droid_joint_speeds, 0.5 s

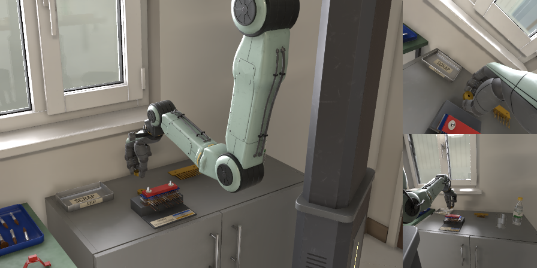R joints 23 2 104 -3 -69 4, 558 -191 931, 0 0 -100, 89 -45 0, 20, tips 19 36 149, 31 76 150, 8 75 150, -13 52 67. Torso joints 795. Base. Camera -319 1050 1653, 43 -83 -36, -88 -47 2

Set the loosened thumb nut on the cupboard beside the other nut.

[0.01, 0.26, -0.75, 0.00, 0.49, 0.01, 0.95, 0.000, 0.000, 0.000, 0.000, 0.000, 0.000, 0.000, 0.000, 0.000, 0.000, 0.000, 0.000, 0.000, 0.000, 0.000, 0.000]
